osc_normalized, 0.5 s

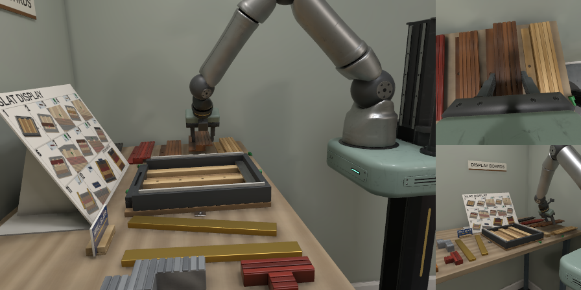R 519 -239 908, -2 -55 -84, -100 4 0, 55. Base. Camera 598 884 1150, -11 -97 -23, -99 12 -3

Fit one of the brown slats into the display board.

[-0.098, 0.666, 0.205, 0.000, 0.000, 0.000, 0.18, 0.000, 0.000, 0.000]
